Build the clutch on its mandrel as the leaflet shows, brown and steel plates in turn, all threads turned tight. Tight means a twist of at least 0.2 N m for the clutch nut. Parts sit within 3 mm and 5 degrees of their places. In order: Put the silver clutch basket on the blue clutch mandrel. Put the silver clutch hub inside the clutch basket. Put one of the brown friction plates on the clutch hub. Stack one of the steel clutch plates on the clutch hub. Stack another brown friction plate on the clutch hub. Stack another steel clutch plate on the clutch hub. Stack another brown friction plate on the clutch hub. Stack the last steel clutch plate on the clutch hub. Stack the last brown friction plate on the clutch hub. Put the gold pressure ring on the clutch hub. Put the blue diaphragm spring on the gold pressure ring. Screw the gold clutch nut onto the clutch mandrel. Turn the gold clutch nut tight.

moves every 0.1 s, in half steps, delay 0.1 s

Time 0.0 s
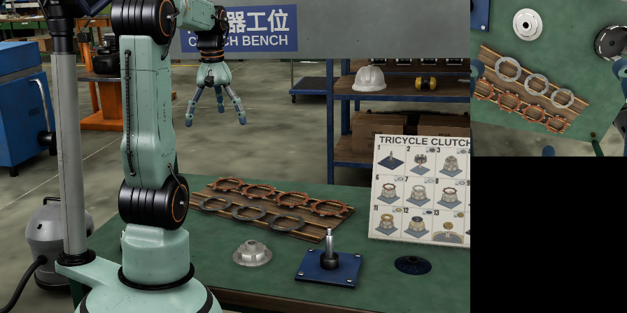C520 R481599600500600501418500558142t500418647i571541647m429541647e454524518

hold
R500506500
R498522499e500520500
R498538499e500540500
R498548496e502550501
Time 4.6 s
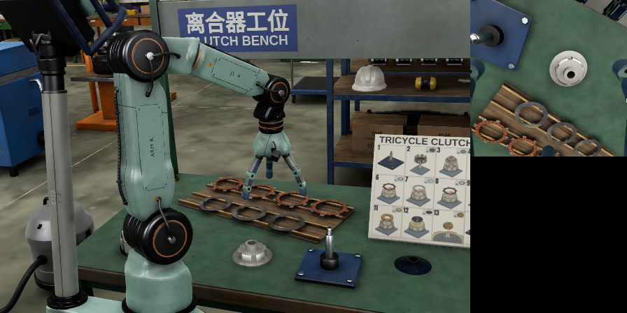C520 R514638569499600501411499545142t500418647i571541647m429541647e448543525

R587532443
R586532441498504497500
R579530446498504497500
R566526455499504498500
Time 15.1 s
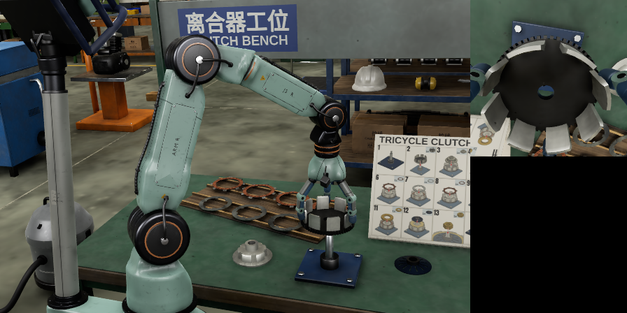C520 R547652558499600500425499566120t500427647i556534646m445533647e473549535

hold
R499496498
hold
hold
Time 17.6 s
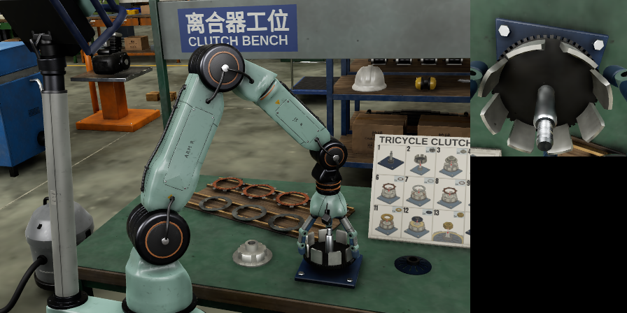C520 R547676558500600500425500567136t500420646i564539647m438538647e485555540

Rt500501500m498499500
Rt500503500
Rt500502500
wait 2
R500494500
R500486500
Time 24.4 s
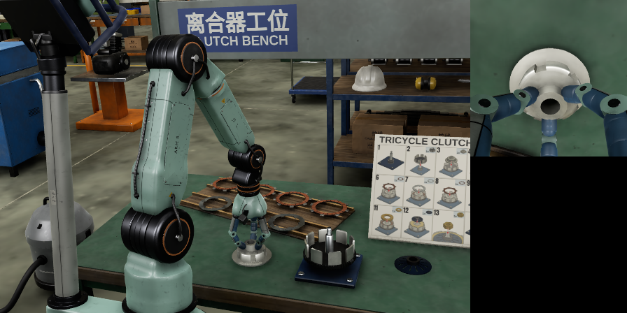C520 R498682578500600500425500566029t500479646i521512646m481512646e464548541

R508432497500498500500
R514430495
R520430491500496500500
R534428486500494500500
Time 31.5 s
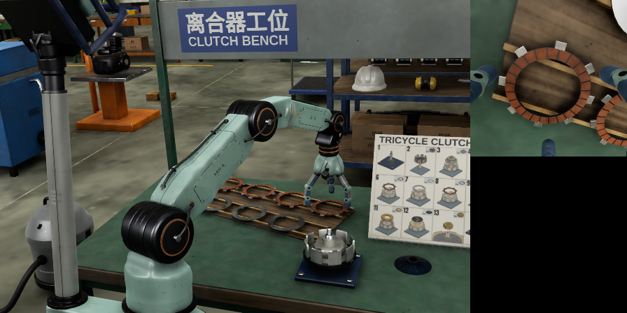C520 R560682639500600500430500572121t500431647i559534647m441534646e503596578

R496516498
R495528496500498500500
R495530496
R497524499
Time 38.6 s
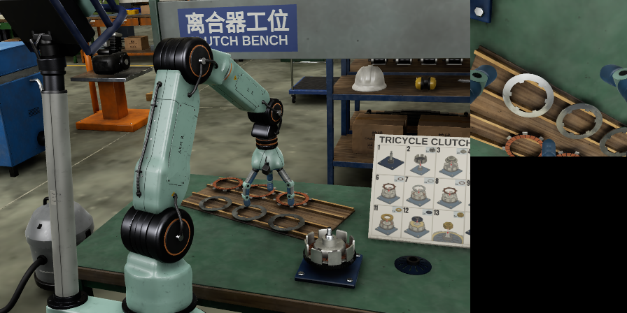C520 R511661606500600499419500558122t500431647i560534647m441535647e468552548

R440530582
R440532582502502499500
R441532581
R441532581501502502500
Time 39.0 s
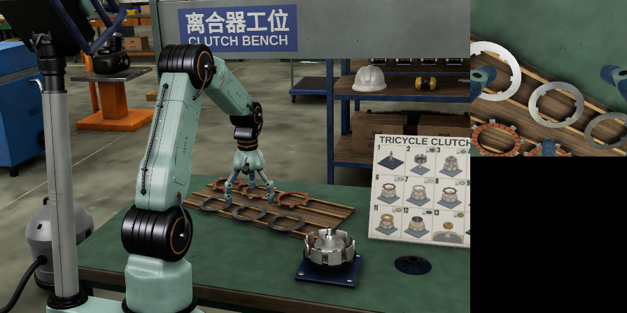C520 R499667622500600499419500559122t500431647i560534647m441535647e467557559

R441532581
R440532582
R441532581503502501500
R443530580
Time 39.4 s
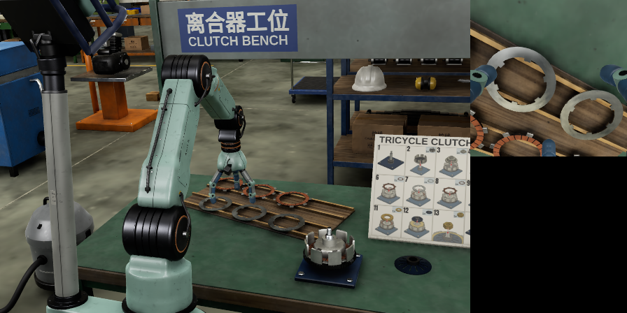C520 R485675642500600499420501560122t500431647i560534647m441535647e466565572

R447528572
R456524559
R470516542
R481510525
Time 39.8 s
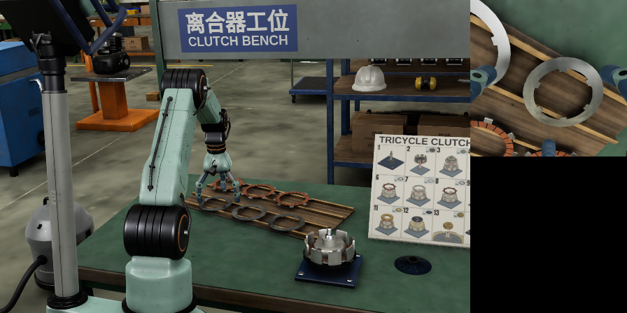C520 R473681658500600499421500561122t500431647i560534647m441535647e462575583

R491504511
hold
hold
hold
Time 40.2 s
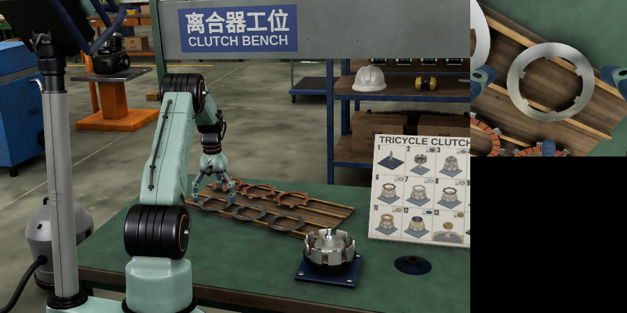C520 R471682661500600500421500561122t500431647i560534647m441535647e461578585

hold
R497514495
R493526490
R494528492
R498524497502500499500
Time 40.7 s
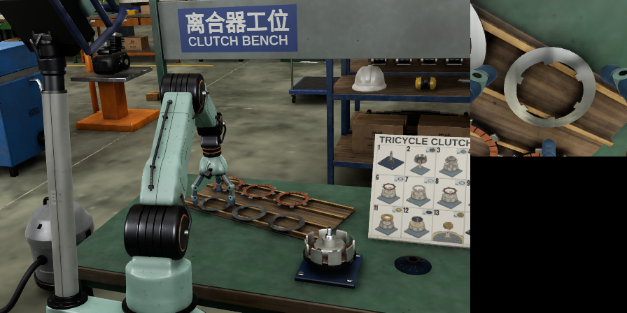C520 R470685660500600500421500561122t500431647i560534647m441535647e461578586

hold
R500504500
hold
Rt500505500i495498500m504497500
hold
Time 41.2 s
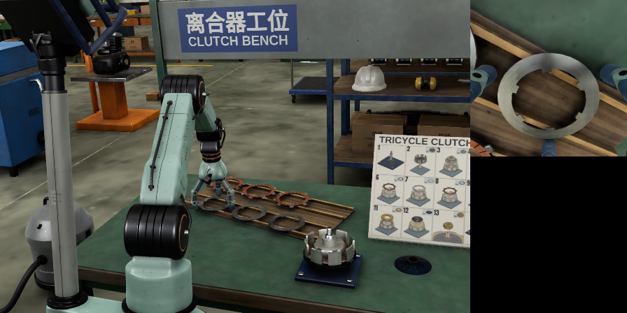C520 R470688660500600501421499561122t500431647i560534647m441535647e461579586

Rt500504500i495498500m504497500
Rt500502500i495498500m504498500
Rt500502500i496497500m505498500
Rt500502500i496497500m505498500
Rt500503500i500499500m501500500
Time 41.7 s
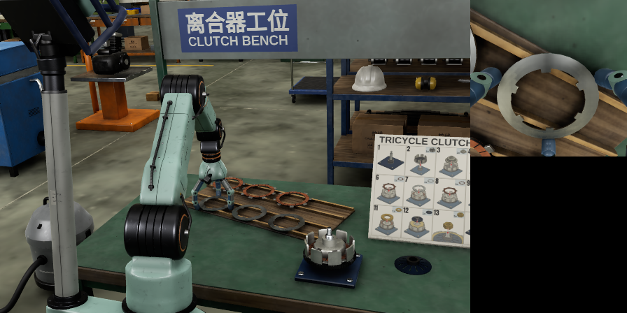C520 R470688660500600501421499561109t500436647i553531646m446531647e461579586

Rt500502500i496498500m504498500
Rt500504501i492497501m507496501
hold
Rm506496501
Rt500503500
hold
Ri494497500
hold
R502490499
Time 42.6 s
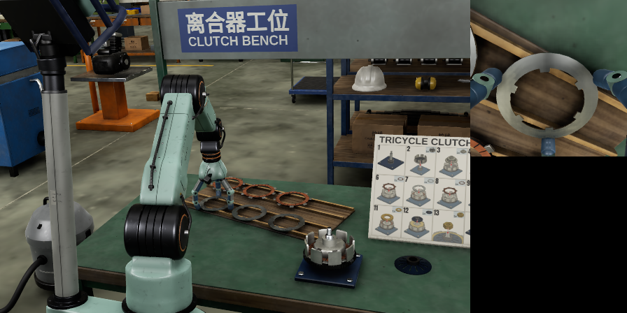C520 R470688660500600501421500561107t500437647i552530647m447530647e461579586

R502470499
R506454491
R514446481
R529448464500498500500
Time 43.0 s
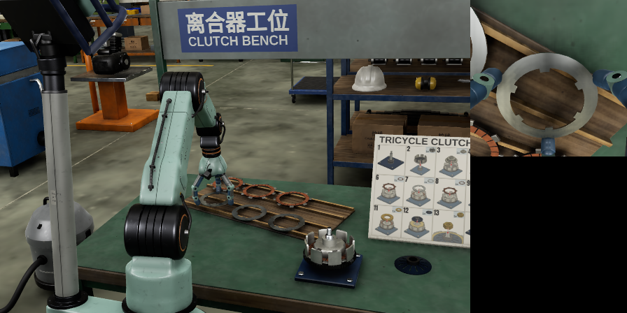C520 R470683659500600501421499561107t500437647i552530647m447530647e461576584

R546458442498498501500
R554468427498496501500
R560474421498494501500
R561474420500494500500
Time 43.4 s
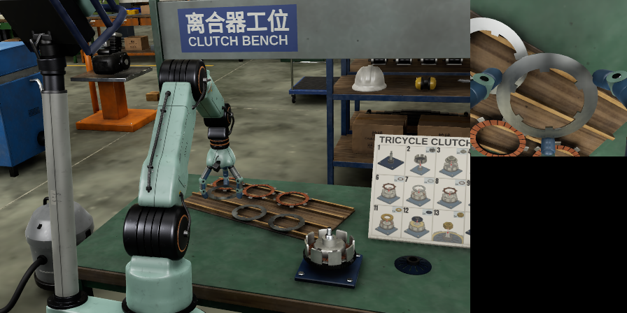C520 R479673648500600501420499559107t500437647i552530647m447530647e464566574

R563474418499494498500
R563474418497494499500t500504500i495496500m506498500
R563474418497492499500
R561476420497490499500
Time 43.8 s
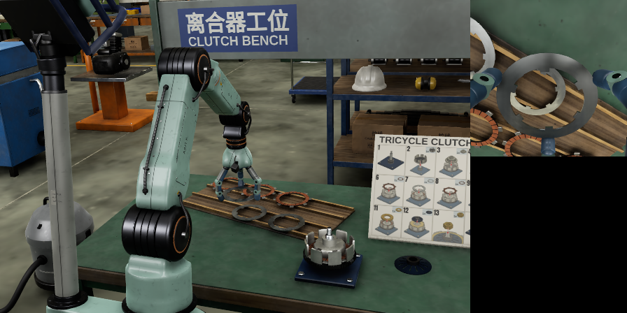C520 R493668630500600501417499556107t500437647i552530647m447530647e466558561

R561476420500492500500
R563474418500492500500
R563474418497490499500
R563478418497490499500
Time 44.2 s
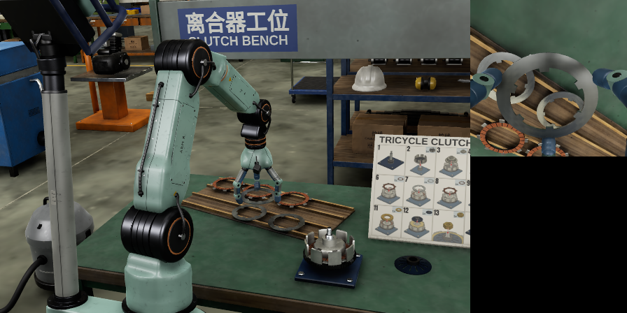C520 R505663614499600502414499551107t500437647i553529646m448530647e467552549

R563480418499492498500
R562484417499492498500
R564488416497492499500i493498500m505496500
R565492417497492499500
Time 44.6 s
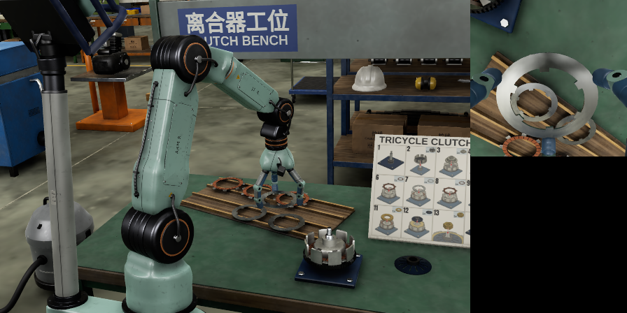C520 R520658593499600501410499544107t500437647i553529646m448530647e467549542

R565494417499494498500
R565498415499496498500
R565500415499496498500
R563504421
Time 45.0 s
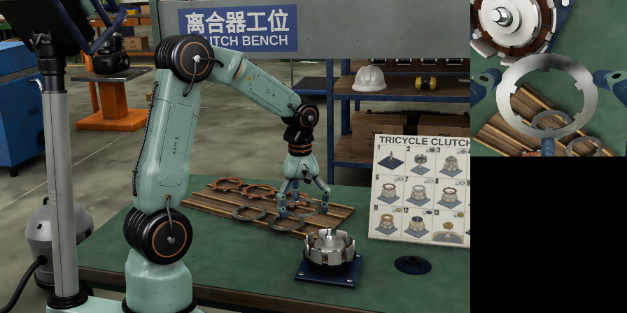C520 R534657574499600501408499539107t500437647i552530646m447529647e469549538

R559510426497498499500
R544526444i495496501m507498501
R527548465
R513554484
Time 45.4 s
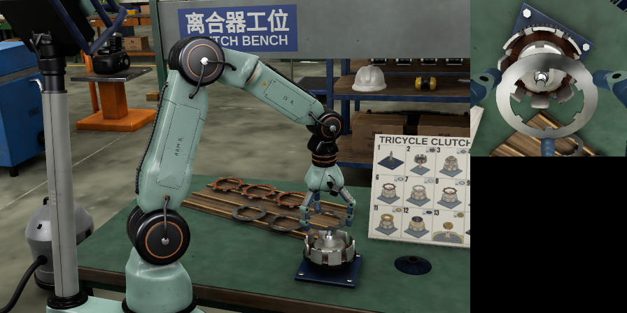C520 R546659559499600501407499538107t500437647i552530646m447530647e476550537

R505542497
R500522500i493497500m505496500
R498508501
hold
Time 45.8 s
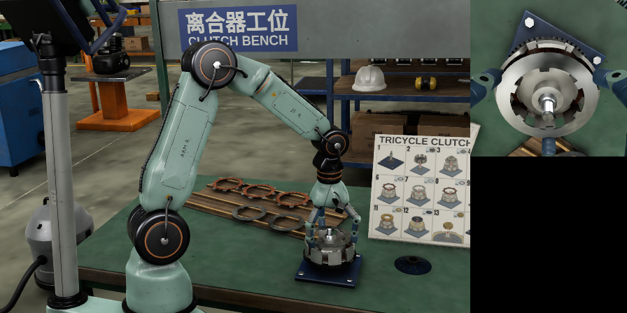C520 R548668557499600500407499538107t500437647i553529647m448530647e482553538

R500500500
hold
Rt500502500i497499500m503499500
Rt500501500i501500500m501500500
Rt500498500i502501500m498501500
Rt500496500i503502500m496502500
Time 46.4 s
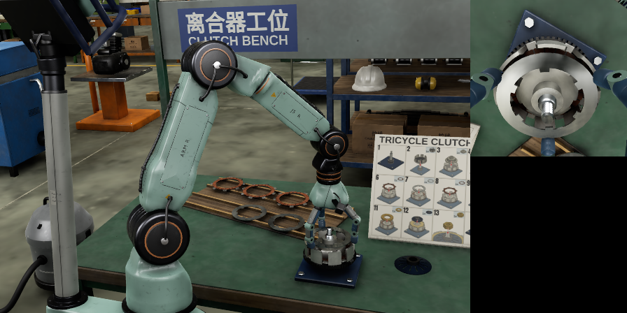C520 R548669557500600500407500538108t500436647i553530647m447530647e482553538

Rt500494500i506504500m494503500
Rt500496500i505503500m496503500
Rt500499500
hold
hold
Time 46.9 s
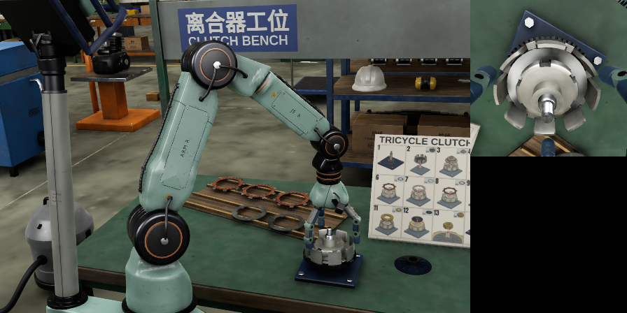C520 R548669557500600500407500538120t500432647i559534647m442533647e481553538

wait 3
R500480500i501501500m499501500
R499458506
R497448524
R494450545
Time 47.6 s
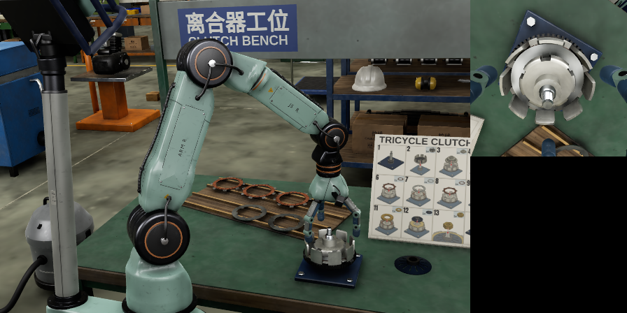C520 R547663558500600500407500538121t500432647i559534647m441534647e479551538

R492466571500502500500
R490486592500504500500
R489500602500504500500
R490504603500506500500
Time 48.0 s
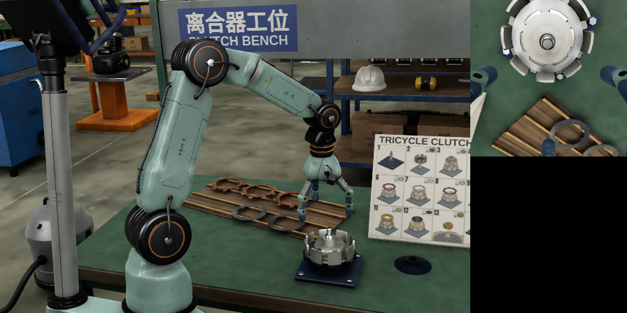C520 R546657574500600499408500540121t500432647i559534647m441534647e477551540

R488508603501506502500
R488514603503506501500
R487522601503508501500
R489528597502508499500
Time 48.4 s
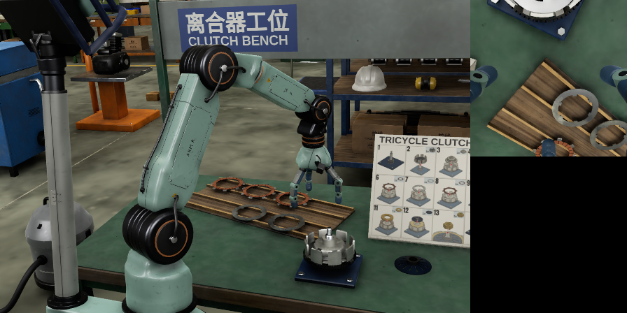C520 R543659597500600499410500544121t500432647i559534647m441534647e481556549

R490532596502508499500
R489536597503510501500
R488536596503508501500
R488538596500508500500
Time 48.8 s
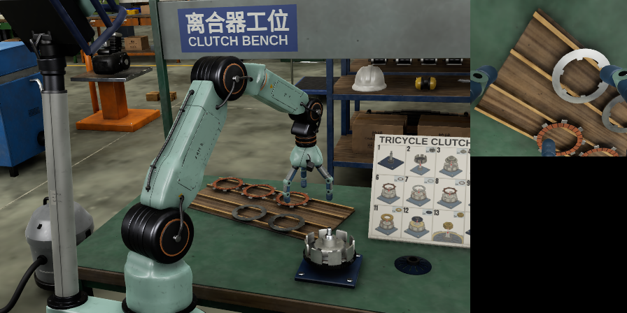C520 R540666618500600500413500550121t500432647i559534647m441534647e485565561

R489538597500508500500
R489538597502508499500
R488538596502506499500
R489538594503506501500
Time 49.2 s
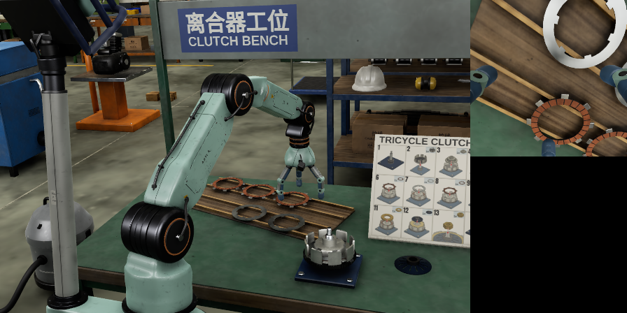C520 R538673637500600499416500554121t500432647i559534647m441534647e489578574

R491534583
R492528571502504499500
R495518549
R497512528
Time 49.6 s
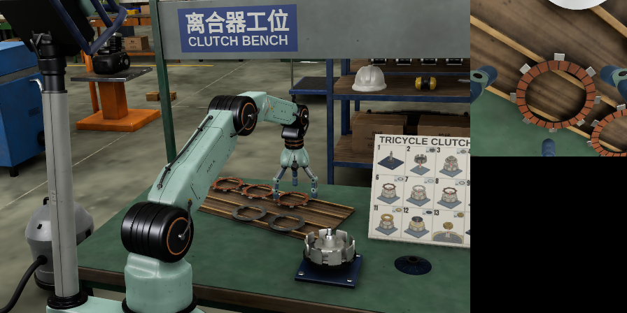C520 R536681657500600499418500558121t500432647i559534647m441534647e491594585

R499506513
hold
hold
hold
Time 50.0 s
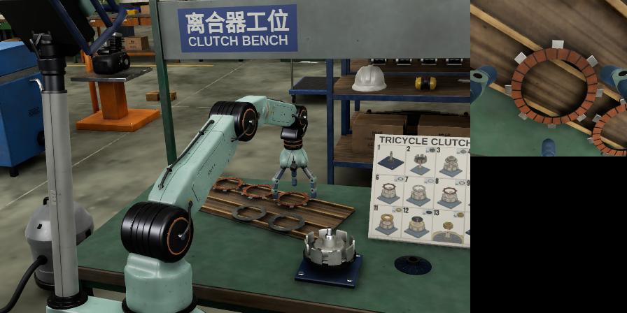C520 R535682659500600500418500558121t500432647i559534647m441534647e491599587

hold
hold
R501500502
hold
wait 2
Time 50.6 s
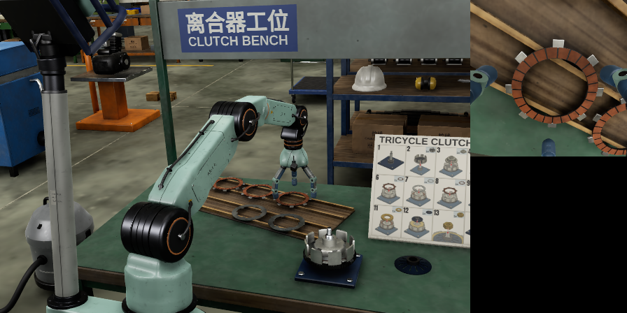C520 R536682659500600500418500558121t500432647i559534647m441534647e491599587

R492512503500504500500
R487524506503506501500
R492528506503506501500
R498524501500506500500
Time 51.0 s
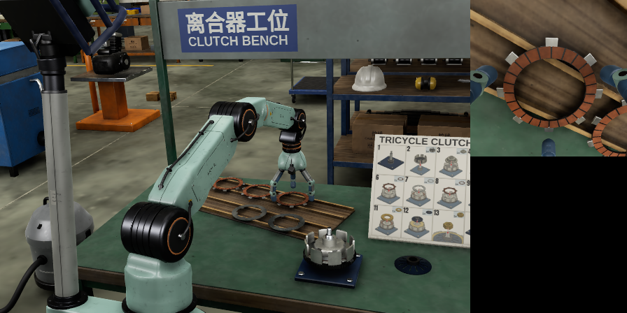C520 R534684660500600501420499559121t500432647i559534647m441534647e491599588

R499516498
hold
hold
Rt500506500i496498500m504498500
hold
